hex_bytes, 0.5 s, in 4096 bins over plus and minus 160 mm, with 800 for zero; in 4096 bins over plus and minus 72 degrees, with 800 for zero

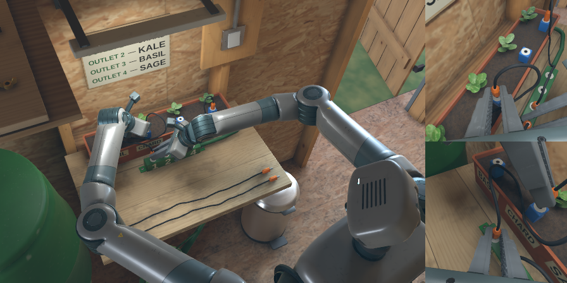R -118 1237 895, -62 77 14, 23 0 97, 14. L -155 1168 964, 25 77 58, 92 0 -40, 14. Base. Camera 1314, 5 79 61, 100 -7 0

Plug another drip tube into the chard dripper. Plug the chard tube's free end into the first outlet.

7DA8008268007F97FFFF47E080C8288077F6805FF4800800800
